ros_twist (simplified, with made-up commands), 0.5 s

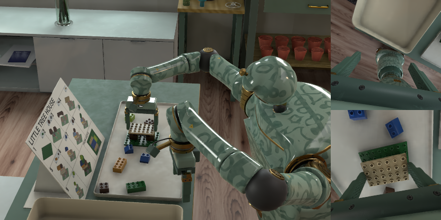R 485 -445 855, 0 0 -100, 96 -28 0, 94. L 462 163 1059, 0 0 -100, 0 -100 0, 110. Base. Camera 720 1307 2002, -16 -84 -52, -98 18 1

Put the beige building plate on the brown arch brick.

right_twist: {linear: {x: 0.002, y: 0.000, z: -0.002}, angular: {x: 0.00, y: 0.00, z: 0.00}}
right_gripper: {position: 0.109}
left_twist: {linear: {x: 0.000, y: 0.000, z: 0.000}, angular: {x: 0.00, y: 0.00, z: 0.00}}
left_gripper: {position: 0.110}
cmd_vel: {linear: {x: 0.000, y: 0.000}, angular: {z: 0.000}}
